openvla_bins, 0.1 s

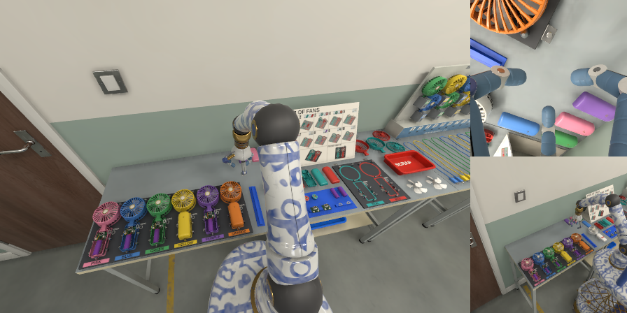R 28 55 863, 1 70 71, -19 -70 69, 56, tips 0 -37 138, 31 18 137, -31 18 138. Base. Camera 730, 0 -70 -72

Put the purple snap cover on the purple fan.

130 114 141 128 128 128 101 128 128 128 128 128 128 128 128 128 128 128 128
